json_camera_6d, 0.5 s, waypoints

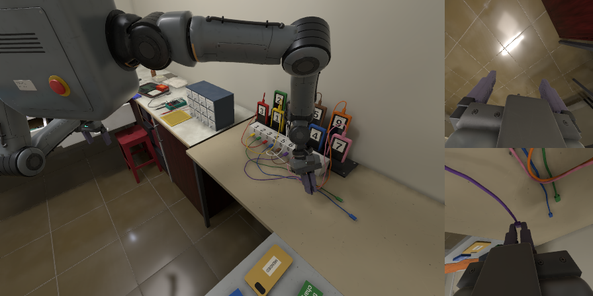R 323 150 746, 26 96 13, 96 -27 2, 11. L -630 -34 1044, 5 78 62, 98 7 -18, 94. Base. Camera 672, -5 -78 -62
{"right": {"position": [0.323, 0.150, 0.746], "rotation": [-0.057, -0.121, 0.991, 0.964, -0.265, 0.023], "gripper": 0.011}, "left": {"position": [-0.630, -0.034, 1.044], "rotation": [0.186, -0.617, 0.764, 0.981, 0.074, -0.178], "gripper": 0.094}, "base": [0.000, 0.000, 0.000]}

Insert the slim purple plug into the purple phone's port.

{"right": {"position": [0.261, 0.064, 0.790], "rotation": [0.131, -0.422, 0.897, 0.955, -0.188, -0.228], "gripper": 0.000}, "left": {"position": [-0.630, -0.034, 1.044], "rotation": [0.187, -0.618, 0.764, 0.981, 0.075, -0.179], "gripper": 0.094}, "base": [0.000, 0.000, 0.001]}
